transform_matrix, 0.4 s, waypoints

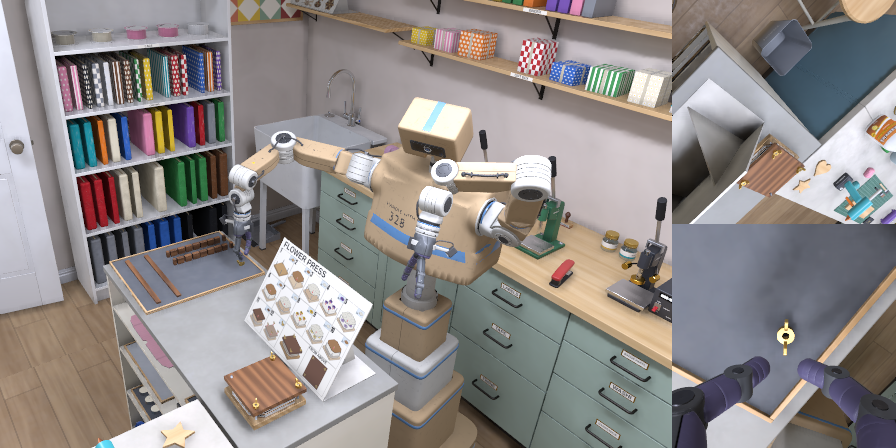R 323 -562 917, 0 1 -100, -93 -36 0, 20, tips 0 -18 146, 0 18 147. L 419 205 1192, 42 7 -91, 68 63 36, 126, tips 0 101 127, 0 -100 130. Base. Camera 1479 839 2031, -67 -57 -48, -66 75 5
right matrix: 0.359 -0.933 -0.002 0.323 -0.933 -0.359 0.006 -0.562 -0.007 -0.001 -1.000 0.917; gripper: 0.020; thumb: 0.000 -0.018 0.146; index: 0.000 0.018 0.147
left matrix: -0.600 0.684 0.415 0.419 0.771 0.632 0.074 0.205 -0.211 0.365 -0.907 1.192; gripper: 0.126; thumb: 0.000 0.101 0.127; index: 0.000 -0.100 0.130
base: 0.000 0.000 0.000

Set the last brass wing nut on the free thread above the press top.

right matrix: 0.367 -0.930 0.004 0.323 -0.930 -0.367 -0.002 -0.562 0.003 -0.003 -1.000 0.888; thumb: 0.000 -0.019 0.146; index: 0.000 0.017 0.147
left matrix: -0.600 0.683 0.416 0.420 0.771 0.632 0.074 0.205 -0.212 0.366 -0.906 1.192; thumb: 0.000 0.101 0.126; index: 0.000 -0.102 0.129
